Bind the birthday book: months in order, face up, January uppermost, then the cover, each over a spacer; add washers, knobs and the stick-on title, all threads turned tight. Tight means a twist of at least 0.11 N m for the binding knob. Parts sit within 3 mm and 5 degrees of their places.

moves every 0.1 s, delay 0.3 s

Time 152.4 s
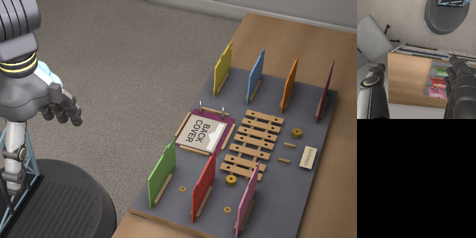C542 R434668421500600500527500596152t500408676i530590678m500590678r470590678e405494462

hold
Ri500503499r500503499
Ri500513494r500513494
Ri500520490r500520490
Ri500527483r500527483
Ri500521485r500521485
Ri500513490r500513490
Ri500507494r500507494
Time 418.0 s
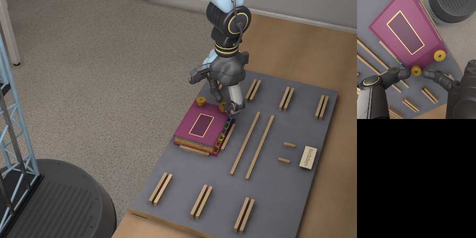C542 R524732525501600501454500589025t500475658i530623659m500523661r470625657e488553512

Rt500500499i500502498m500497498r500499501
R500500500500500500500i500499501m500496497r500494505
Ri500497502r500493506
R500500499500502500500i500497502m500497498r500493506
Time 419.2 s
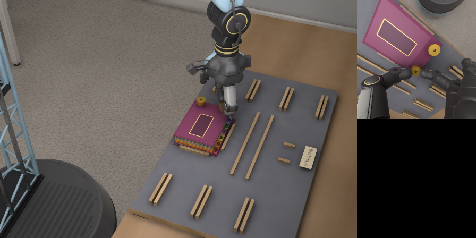C542 R525732525501600500490500599017t500478658i530612667m500518660r470613667e489552516

R501500500500557500500
R500500499501557500500
R500500499501557500500r500501499
R500500499501557500500
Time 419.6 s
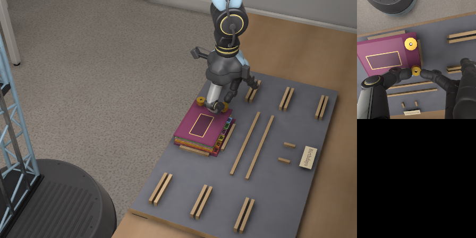C542 R525732525501600501565499576017t500478658i530611668m500518660r470615665e490552524

R500500499500557501500
R500500500500557501500
R500500500500557500500
R499500500501556500500
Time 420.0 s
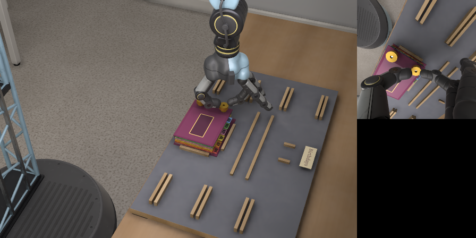C542 R525732525501600501600499505017t500478658i530611668m500518660r470614666e491551529

R499500500501556500500
R499500500501557500500
R499500500500557501500e502505529
R499500501500557501500
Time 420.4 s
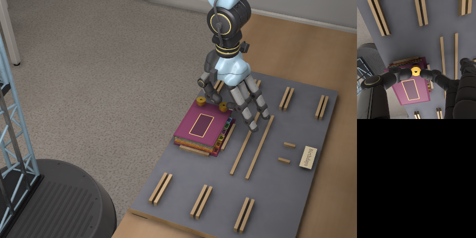C542 R525732524501600501573500431017t500478658i530611668m500518660r470613667e492552537

R499500501500556500500
R499500501500555500500
R499500501501552500500t500501500
R499500501501550500500m500496498e499509530
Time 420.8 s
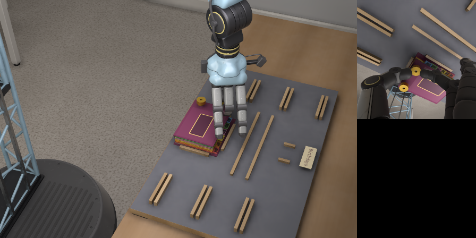C542 R525732524501600501500501400017t500478658i530611668m500518660r470613667e493554547

R499500501500549501500
R499500501500548501500
R500500501500548501500
R500500501500547500500
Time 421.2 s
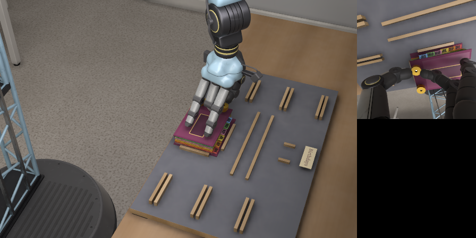C542 R524732524501600501432502427016t500478658i530611668m500518660r470613667e493556557

R500501501500546500500r500504497e498511522
R500500501500544500500t500501500m500499500r500502499e497510523
R500500501500541501500t500500499m500501500r500499500
R499500500500529501500t500499500r500498501
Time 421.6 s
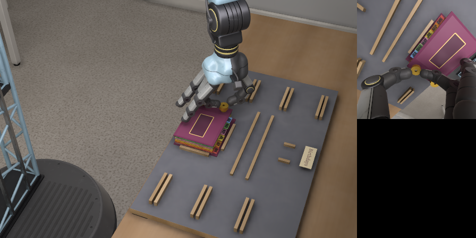C542 R524732524501600501401501486016t500478658i530611668m500518660r470613667e492560568

R499501499500513500500m500501500r500499501
R499500499500492499500t500499500m500502500r500497502
R499500500500473500500t500498500m500503500r500498502
R500500500500460500500t500497500m500503500r500501500e503489478
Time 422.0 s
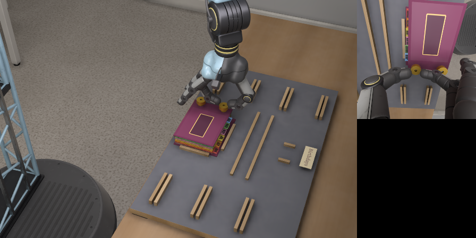C542 R524732525501600500408500540018t500477658i530611668m500518660r470612667e491564575

R500500499500455500500t500499500i500506496m500503500r500507495e504487469
R501499498500453499500i500510493r500509493
R500499498500452499500i500510492m500501500r500506495
R500500499499452500500i500507494r500506495
